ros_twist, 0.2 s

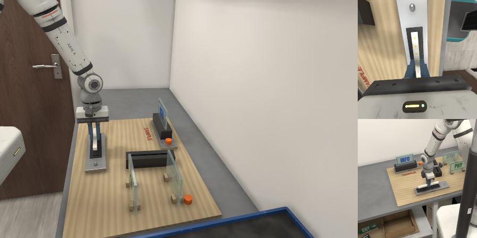R 413 205 67, 0 -1 -100, -99 -16 0, 13. Base. Camera 584 -634 576, 16 88 -45, 99 -14 8

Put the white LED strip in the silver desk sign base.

twist: {linear: {x: 0.004, y: 0.005, z: -0.037}, angular: {x: 0.00, y: 0.00, z: 0.00}}
gripper: {position: 0.000}
cmd_vel: {linear: {x: 0.000, y: 0.000}, angular: {z: 0.00}}
